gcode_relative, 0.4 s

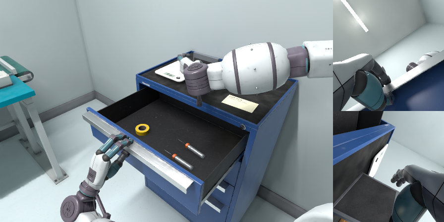R 960 175 961, 71 -69 -12, 70 72 0, 119, tips 24 -26 145, 30 141 147, 6 141 148. L 649 478 805, 71 -70 11, 8 -8 -99, 8, tips 22 -49 152, 30 -77 154, 6 -78 154. Camera 88 379 1327, 82 -5 -57, -6 -100 0

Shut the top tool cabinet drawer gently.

T1 G91 G1 X-22.7 Y18.9 Z2.6 A0.0 B0.0 C0.0 S118.5
T1 M100 (thumb) -2.8 1.6 0.3
T2 G91 G1 X5.4 Y-5.4 Z-0.1 A0.0 B0.0 C0.0 S0.0
